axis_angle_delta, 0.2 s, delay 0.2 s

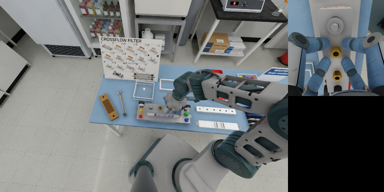R 276 261 121, 0 0 -100, -99 15 0, 36, tips 0 -28 157, 27 0 157, 0 27 157, -27 0 157. Base. Head 43 62. Camera -14 207 745, 34 32 -89, 69 -73 0

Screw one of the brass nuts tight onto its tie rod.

position: 0.0 0.0 0.0; rotation: 0.02 0.59 0.81 0.1; gripper: 2.2; thumb: 0.0 0.9 0.0; index: -0.7 0.0 0.0; middle: 0.0 -0.8 0.0; ring: 0.8 0.0 0.0
base: 0.0 0.0 0.0
